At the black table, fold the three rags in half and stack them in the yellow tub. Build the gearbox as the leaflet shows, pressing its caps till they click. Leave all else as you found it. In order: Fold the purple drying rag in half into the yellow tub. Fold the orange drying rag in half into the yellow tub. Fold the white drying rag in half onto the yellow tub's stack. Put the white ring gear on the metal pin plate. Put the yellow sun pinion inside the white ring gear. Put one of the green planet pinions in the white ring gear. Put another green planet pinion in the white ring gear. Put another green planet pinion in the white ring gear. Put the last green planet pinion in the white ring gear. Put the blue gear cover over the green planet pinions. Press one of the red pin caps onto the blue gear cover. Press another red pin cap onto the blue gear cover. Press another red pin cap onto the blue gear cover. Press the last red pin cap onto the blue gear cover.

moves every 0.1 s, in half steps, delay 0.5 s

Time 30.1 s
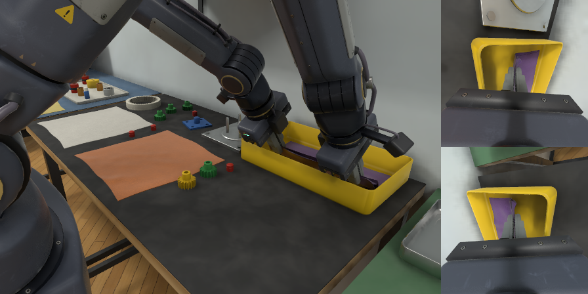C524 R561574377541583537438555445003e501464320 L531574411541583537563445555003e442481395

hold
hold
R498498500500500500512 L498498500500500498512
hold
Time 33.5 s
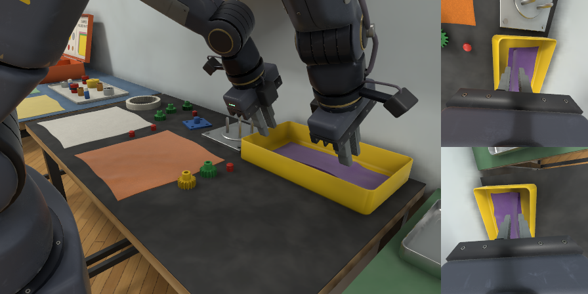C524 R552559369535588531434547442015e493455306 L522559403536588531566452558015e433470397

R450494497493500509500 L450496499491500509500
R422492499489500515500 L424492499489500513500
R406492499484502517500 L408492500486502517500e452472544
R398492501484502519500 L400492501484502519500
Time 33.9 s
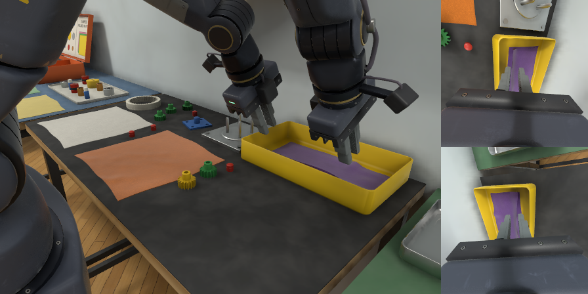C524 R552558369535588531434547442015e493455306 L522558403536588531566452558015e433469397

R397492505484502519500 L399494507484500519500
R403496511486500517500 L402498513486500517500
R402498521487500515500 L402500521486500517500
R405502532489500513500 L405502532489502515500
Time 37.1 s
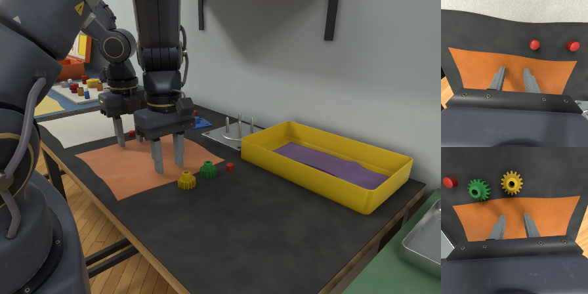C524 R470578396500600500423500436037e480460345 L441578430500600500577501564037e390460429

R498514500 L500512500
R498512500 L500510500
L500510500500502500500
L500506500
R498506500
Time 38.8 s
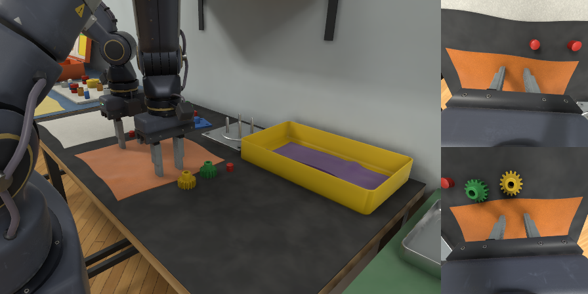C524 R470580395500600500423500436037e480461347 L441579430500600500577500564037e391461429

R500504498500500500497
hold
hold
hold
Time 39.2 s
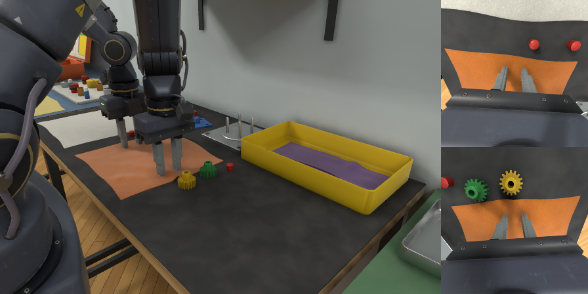C524 R470580396500600500423500436027e480460346 L442579430500600500577500564028e391461429

hold
L498502498
hold
L498504498
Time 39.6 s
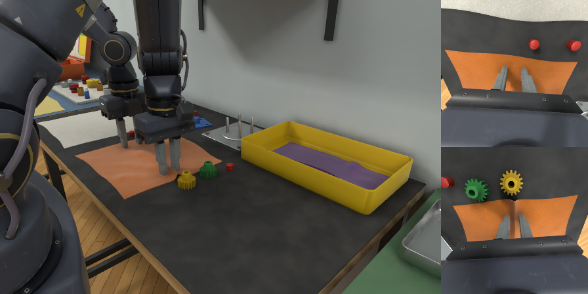C524 R470580396500600500423500436018e481461346 L442579430500600500577500564027e391461429

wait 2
R498504498500500500491 L498504498500500500491
R498504498500500500491 L498504498500500500491
R500504498500500500491 L498502498500500500491
R500504498500500500492
R500504498500500500495 L498504498500500500493
R500504498500500500495 L498504498500500500495
L498504498500500500495
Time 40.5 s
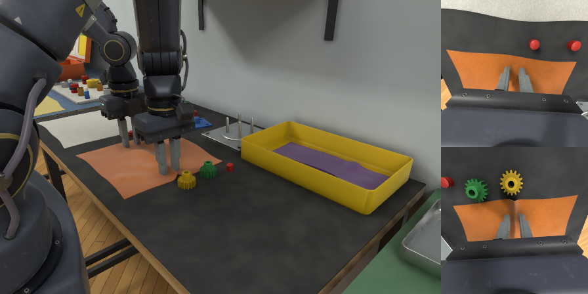C524 R470580396500600500423500436018e481461346 L442579430500600500577500564018e392461429

L498504500500500500495
hold
hold
hold
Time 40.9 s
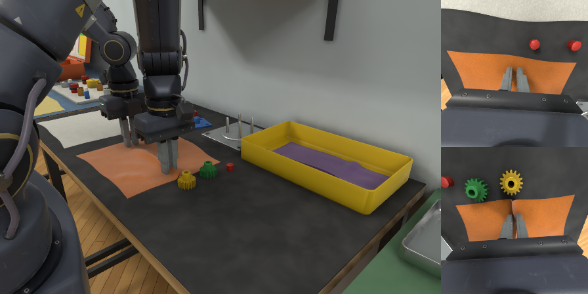C524 R470580396500600500423500436002e481461346 L442579430500600500577500564009e391461429

L498502500
hold
L498504498
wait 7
L498502500
hold
L498504500
hold
hold
hold
hold
hold
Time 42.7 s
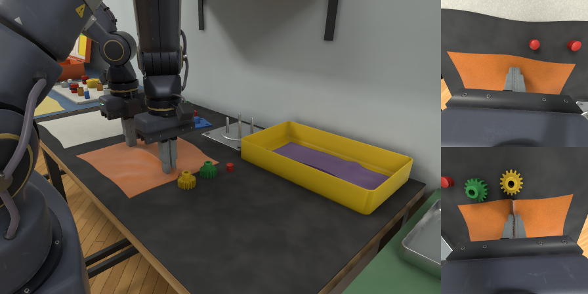C524 R470580396500600500423500436002e481461346 L442579430500600500577500564000e391461429

hold
hold
hold
hold
L498502500
hold
L498504500
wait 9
L498502500
hold
L498504500
hold
hold
hold
hold
hold
hold
hold
hold
L498488498
L498480498
L498484496
hold
hold
hold
L500498500500500500540
L500498500500500500540
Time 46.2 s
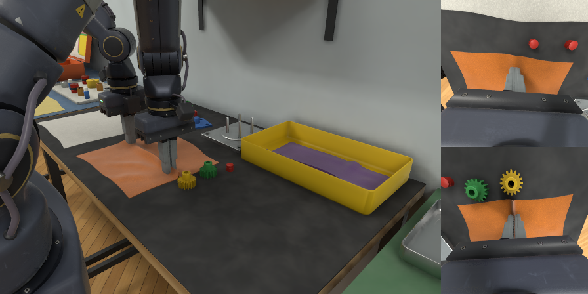C524 R470580396500600500423500436002e481461346 L441577430500600500577500564000e390460428

L498498498500500500540
L498500498500500500540
L500500498500500500540
L500500500500500500535
hold
L498498498
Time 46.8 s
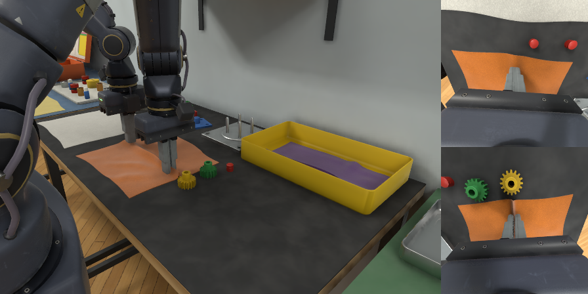C524 R470580396500600500423500436002e481461346 L441577430500600500577500564000e390459428

hold
hold
hold
hold
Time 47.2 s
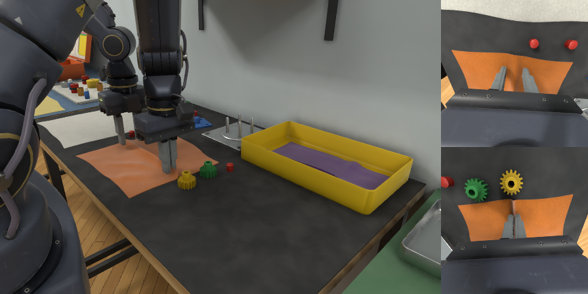C524 R470580396500600500423500436002e481461346 L441577430500600500577500564040e390459428

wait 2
L500500498
L500504498
L500508500
L500508500
L500508498500498498500
L500508498
L498506498
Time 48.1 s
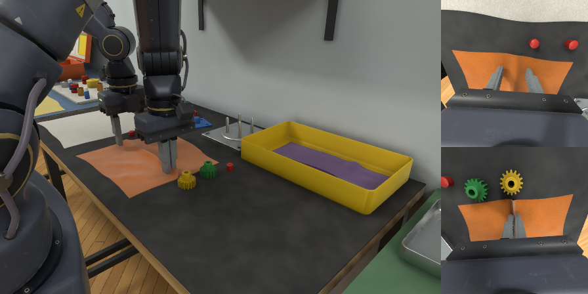C524 R470580396500600500423500436002e481461346 L441577430500600500577500564046e390459428

hold
hold
L500502498
hold
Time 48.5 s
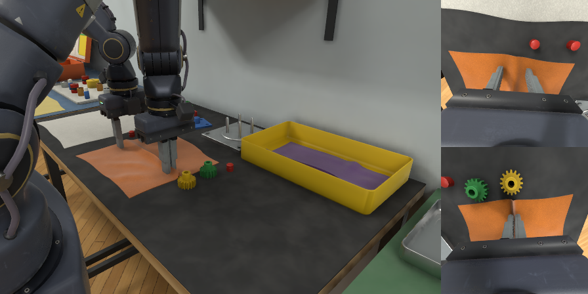C524 R470580396500600500423500436002e481461346 L441579430501600500577500564046e391460429

L498504498
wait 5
L500504498500500500490
L500504498500500500490
L498504498500500500490
hold
L500504500500500500490
hold
hold
L498504498500500500497
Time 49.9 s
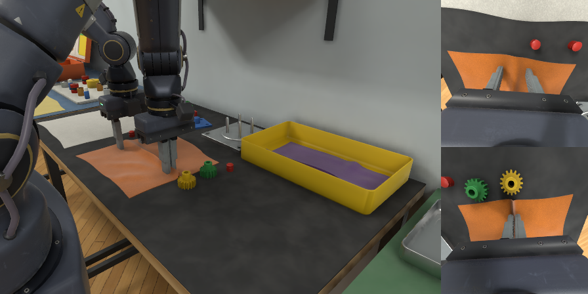C524 R470580396500600500423500436002e481461346 L441579430500600500577500564045e391460429

hold
hold
hold
hold
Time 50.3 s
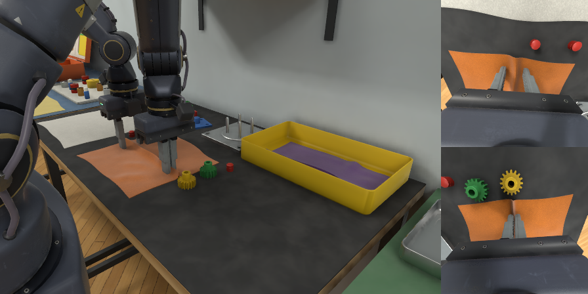C524 R470580396500600500423500436002e481461346 L442579430500600500577500564028e391460429

hold
hold
L498504498500500500490
L498504498500500500490
L498504498500500500490
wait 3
L498502498
L498502498498500500492
L498504498498500500492
L498504498500500500492
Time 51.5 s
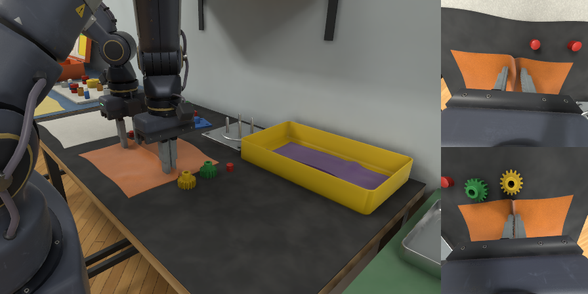C524 R470580396500600500423500436002e481461346 L442579430500600500577500564026e391460429

L498504498500500500493
hold
L498504498500500500495
hold
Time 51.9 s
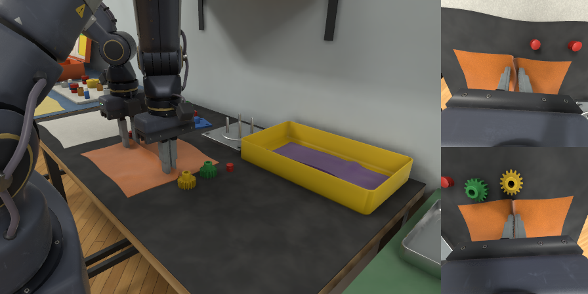C524 R470580396500600500423500436002e481461346 L442579430500600499577500564015e391461429

hold
hold
hold
hold
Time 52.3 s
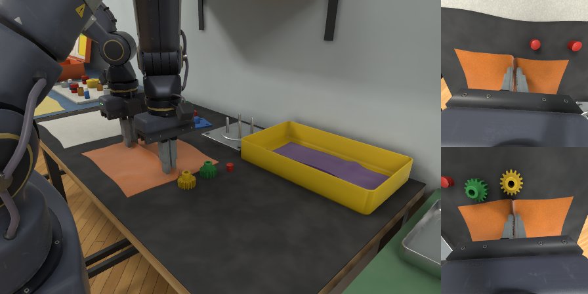C524 R470580396500600500423500436002e481461346 L442579430500600500577500564002e391460429

hold
L498502498
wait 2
R500492496 L498490498
R500476496 L498474498
R498454498 L498454498
R498442498 L498444498
R500438498 L500438500
R500438498 L500438500
R500438500 L500438500500502500500
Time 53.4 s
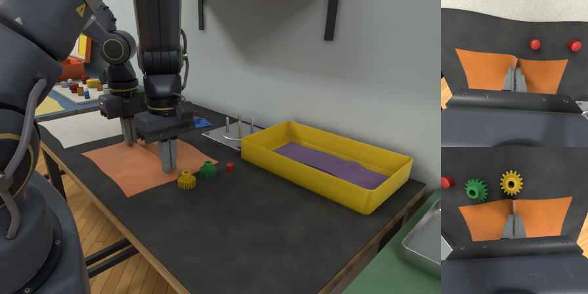C524 R470579396500600500423500436002e481460346 L441578430500600500577500564002e391460429

R500438498 L500438500
R498438498 L500438500
R498438498500500498500 L500438498
R500438498 L500438498
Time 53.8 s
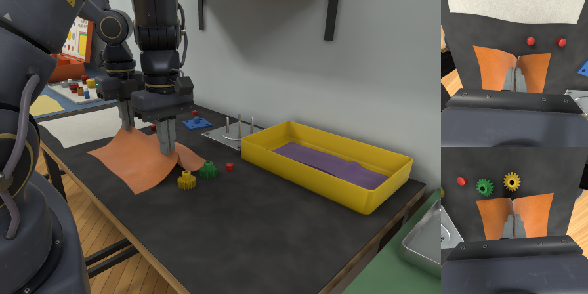C524 R470565395500600500423500436002e479454337 L441565430500600500577500564002e383454424

R500438496500502498500 L500438498502500498500
R507442493502502496500 L505442494504500496500
R515446487505500492500 L513446487505500494500
R528462476507498491500 L528460474507500493500
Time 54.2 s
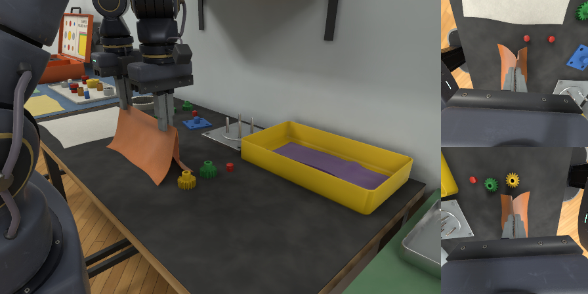C524 R470554396500600500423500436002e478451332 L441554430500600500577500564002e378451420

R541476466507498491500 L541474468509498491500
R550488460509500491500 L546488460509498489500
R550492460509500489500 L548492460509500489500
R550494462507500489500 L548496460509500489500
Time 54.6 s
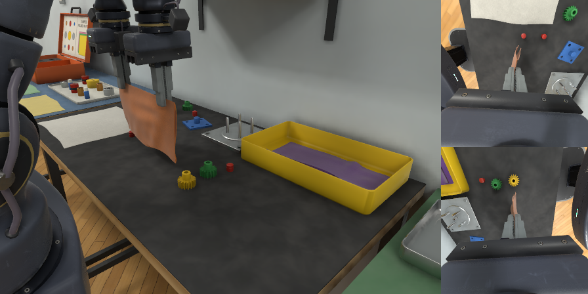C524 R471542395502600502423503437002e476448325 L442541429502600501577497563002e372448415

R550496462507498489500 L550496460509498489500
R550498462509498491500 L550498462507498489500
R551498464509498489500 L549496464509500489500
R551496466509500489500 L549498464509500489500
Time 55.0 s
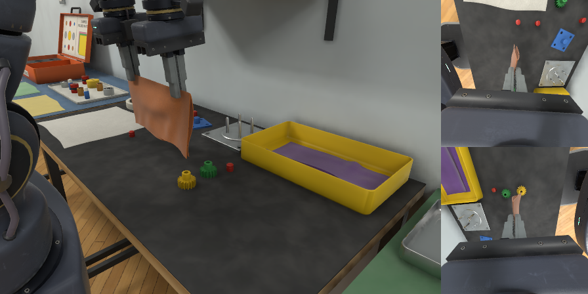C524 R480537389509599508424512437002e474445314 L451537423509599507576489564002e373447413

R551498466509500489500 L549498466509498489500
R553498467509500487500 L553498467509498487500
R553498469509500487500 L553498469509500487500
R553498469509500487500 L553500469509500489500
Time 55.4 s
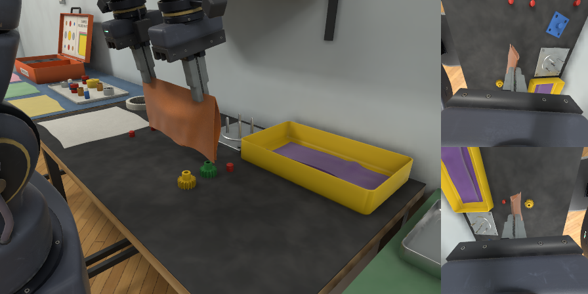C524 R490537381516598514426521437002e473444305 L462536415516598513574479563002e380447412

R555500469509500487500 L553500469511500489500
R555500469509500487500 L553498469511500487500
R555500469511500487500 L553498469511500485500
R553498471511498487500 L553498473511500487500
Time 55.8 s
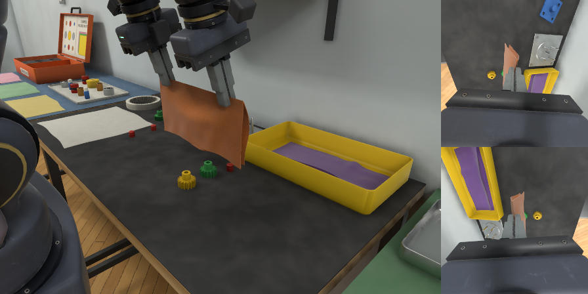C524 R502536375524595520428531438002e470443297 L473536409524595520572469562002e387447410

R553498473509500487500 L553500473511500487500
R556498475509500487500 L556498475511500487500
R556500477511500487500 L556498477509500487500
R558498481511500487500 L558500481509500487500
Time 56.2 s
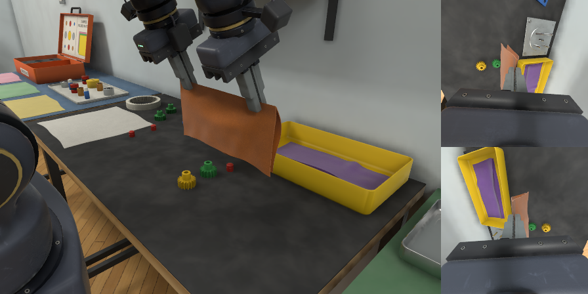C524 R514537368532591527431542441002e468443291 L484536402532591527569458559002e397448406

R560498485511500487500 L557500487511498485500
R561498495511500487500 L559498495513498485500
R562500504511500485500 L560498505511500485500
R557500519509500487500 L557500519511500487500
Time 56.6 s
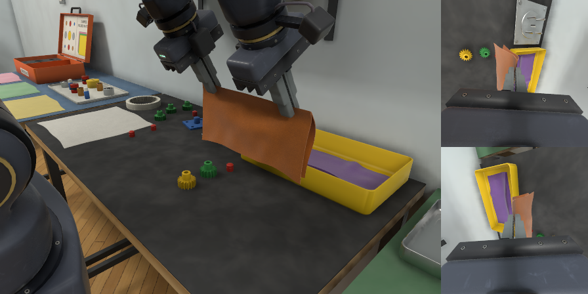C524 R526537363540585534436552444002e467443288 L496536397539585534565448556002e406450401

R551500531509500489500 L549502533509500489500
R549502539509500489500 L547504538509500489500e530524507
R547504540509500489500 L545506540507500491500e527524508
R543508540507500491500 L543510540507500491500e530526505
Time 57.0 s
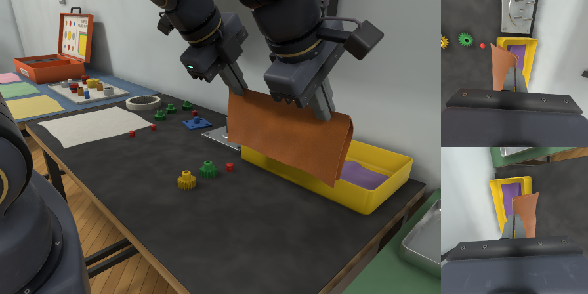C524 R539537361547578541441562449002e469444289 L509536395547578541559438552002e415453395

R541516536505500492500 L541516538507500493500
R539524534505500494500 L537526535505500494500
R535530531 L535532533502500496500
R528526525 L528528527
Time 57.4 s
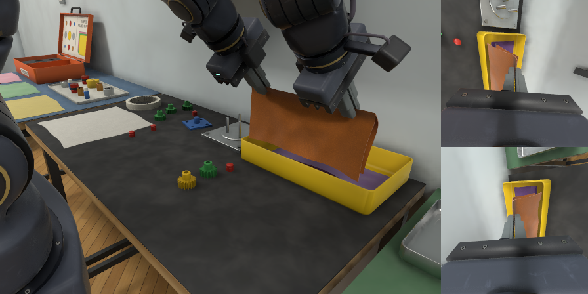C524 R551538369553571546447571453002e477446299 L521538403553571546553430547002e423459394

R519518516 L516518518502500498500
R505508507 L505506507
hold
R496498500500500498500
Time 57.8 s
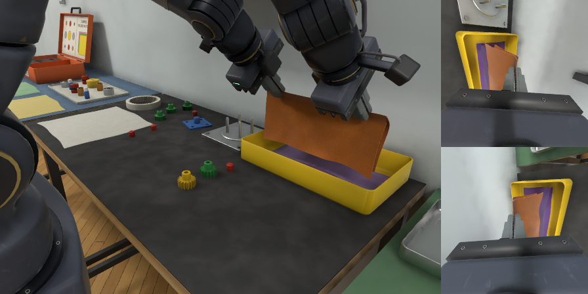C524 R559542376555568549449574455002e481448309 L529542409555568548551427545002e428463395

R498498500 L496500500
hold
hold
hold
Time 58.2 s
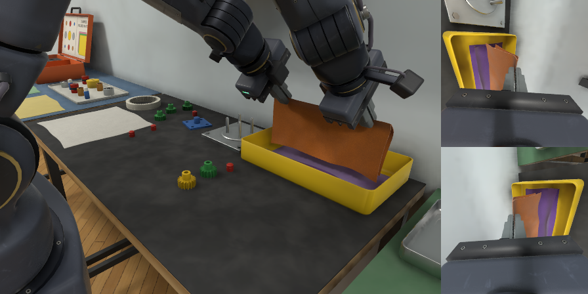C524 R562546379556567549449574456002e485451316 L533545412556567549550426544002e432468395

R496496500 L496498502
L494496501
hold
R496498500 L496498502
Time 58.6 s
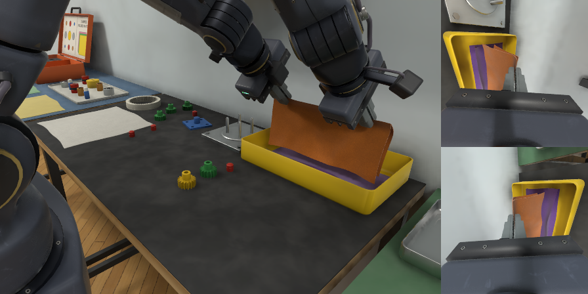C524 R562546379556567549450574456002e485451317 L533546412556567549550426544002e432468395

hold
hold
hold
hold
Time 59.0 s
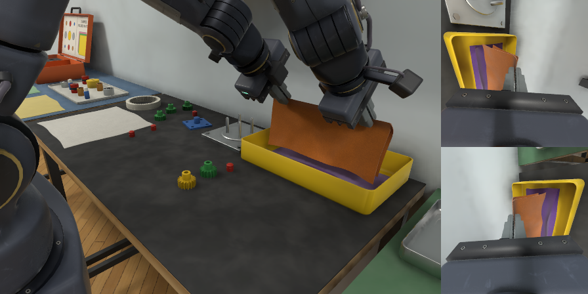C524 R562546379556567549450574456002e485451317 L532545413556567549550426544002e432468395

hold
hold
hold
hold
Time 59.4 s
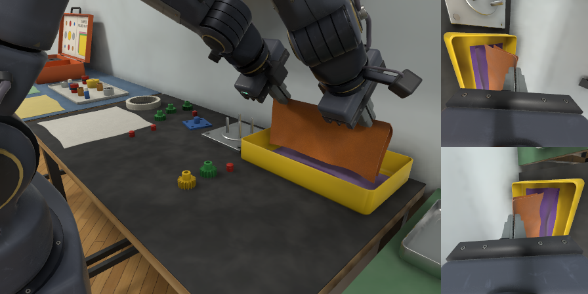C524 R562546379556567549450574456002e484451317 L532546413556567549550426544002e432468396

hold
hold
hold
hold
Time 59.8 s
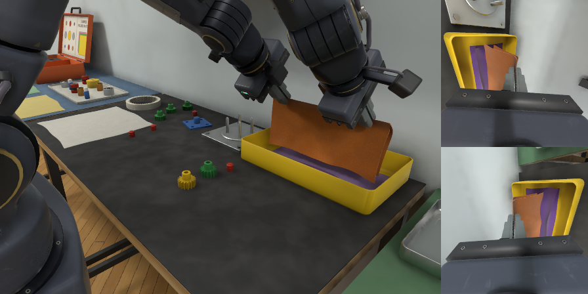C524 R562546379556567549450574456002e484451317 L532546413556567549550426544002e432468396

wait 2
R506498505 L504498504
R513500511 L513500511
R521500516 L523502516
R526500520502500500500 L526502520
R530498523 L528502523500500498500
R530500523 L530502523
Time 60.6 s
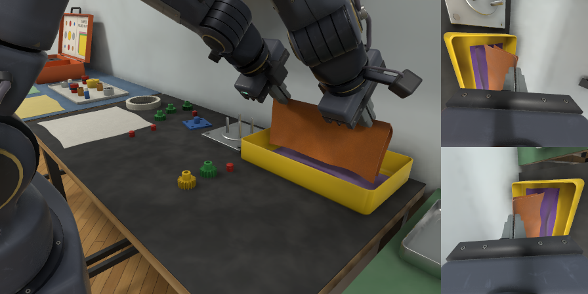C524 R562546379556567549450574456002e484451317 L532546413556567549550426544002e432468396

R528500525 L530502525
R528500525500500498500 L530500525502500498500
R528500527 L528500525
R526500524502500498500 L526500524
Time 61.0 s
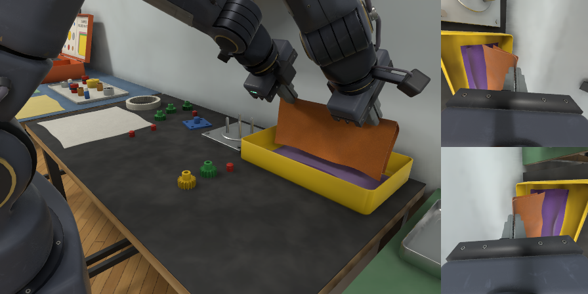C524 R567547383556567549449574456002e489454316 L537546416555567549550426545002e435471397

R522498522 L520500522500500496500
R515498513 L513500513
R505496507 L505496507502500498500
R498498502500500498500
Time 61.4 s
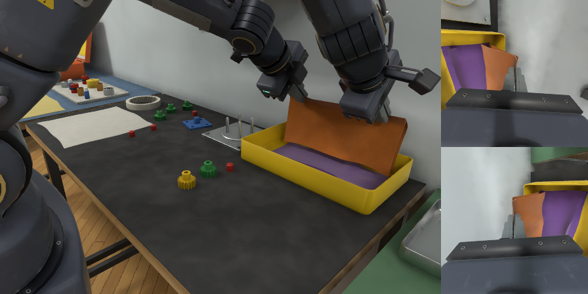C524 R574547388556567549450575456002e496458316 L544547421556567550550425544002e438477398

hold
hold
hold
hold
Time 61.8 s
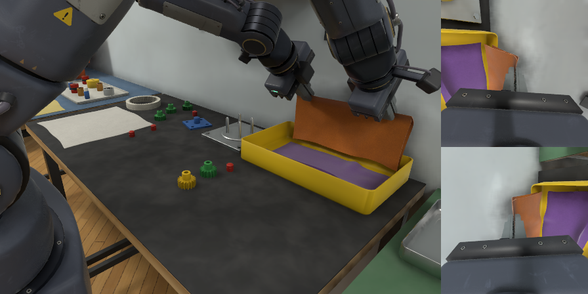C524 R578547392556566550450575457002e500463316 L549547425557566550549424544002e441482400

hold
hold
hold
hold
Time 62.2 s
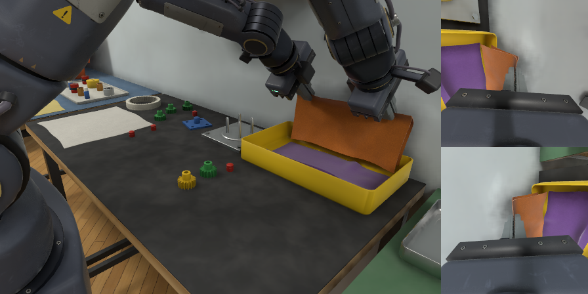C524 R578548392557566550451575457002e500463317 L549547425557565550549424543002e441482399

R494502497 L494502497498500500500
R490506495498500502500 L491508493498500502500
R487512493496500504500 L487512491498500504500
R487514489496500504500 L485514489495502506500
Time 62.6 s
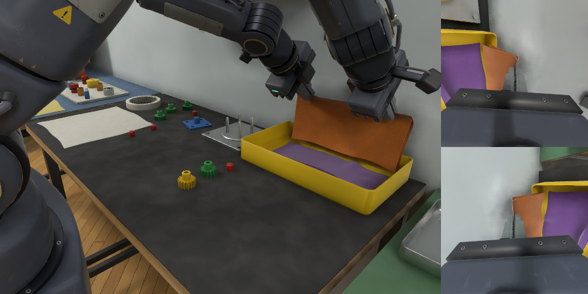C524 R578548392557566550451575457002e500463317 L549547425557565550549424543002e441482399

R485516489496500504500 L483516488495500506500
R483516486495500506500 L481516488496500504500
R481516486495500506500 L481516486496500504500
R481516486496500504500 L483514486496500504500
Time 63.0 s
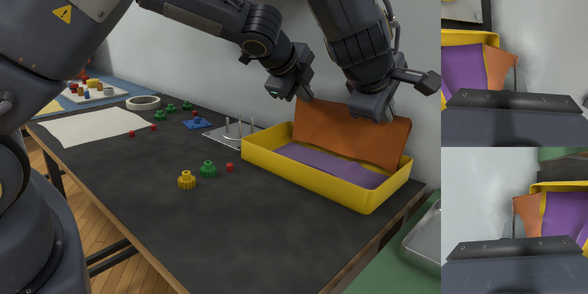C524 R577549391556567549450575456002e500462317 L548549425556567549550425544002e441482400

R481514488496500504500 L481516488495500506500
R481514488495500506500 L481514486495500506500
R483514486 L481514486
R483516486498500504500 L483514486498500504500
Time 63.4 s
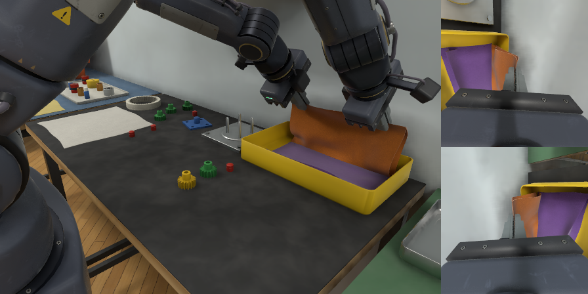C524 R575552389553570547447571454002e500463316 L545552422554570547552428546002e441482400

R481516488496500504500 L483516488495500506500
R483516488495500506500 L483516488495500506500
R483516488495500506500 L483518488496500504500
R483516486496500504500 L483516486496500504500
